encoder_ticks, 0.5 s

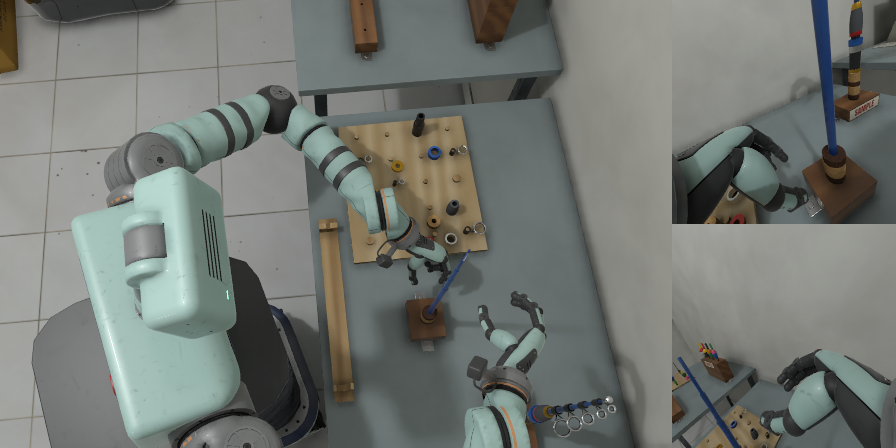R joints 80 97 -54 121 114 -31 80, 516 -174 410, 4 87 -50, 100 -5 -1, 38, tips 13 14 104, 18 65 105, 3 65 106. L joints 64 37 -61 103 58 -61 87, 509 -40 100, -15 -44 -89, -95 33 0, 25, tips 12 -13 105, 13 -65 105, 5 -37 62. Torso joints 177. Base. Camera 225 -274 1305, 12 32 -94, 93 -37 0
2959,3149,1438,3427,3341,1699,2956,38,13,14,104,18,65,105,3,65,106,2779,2472,1350,3224,2712,1358,3033,25,12,-13,105,13,-65,105,5,-37,62,177,0,0,2048

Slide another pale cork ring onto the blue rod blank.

2956,3148,1436,3426,3338,1701,2954,38,13,14,104,18,65,105,3,65,105,2677,2563,1425,3286,2604,1313,3216,25,12,-14,105,13,-66,105,5,-36,62,179,0,0,2048
